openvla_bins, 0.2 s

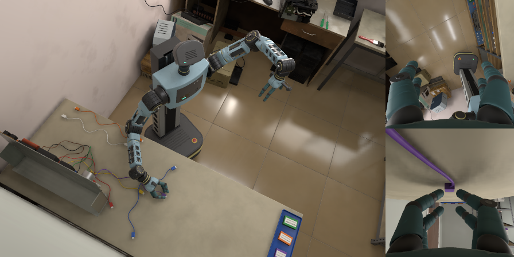R -173 390 1694, 66 65 38, 49 -76 44, 21, tips 19 -18 131, 19 20 131, -19 20 131, -19 -19 131. L 435 -208 1581, -9 46 89, -77 53 -35, 112, tips 19 66 131, 19 -66 131, -19 -66 131, -19 66 131. Base. Camera 1730, 8 -46 -89

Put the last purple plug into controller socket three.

129 131 131 128 128 128 27 128 131 128 128 126 128 128 126 128 128 131 128 128 128 128 128 128 128 255 128 128 128 128 128 128 128 128 128 128 128 128 128 128 128
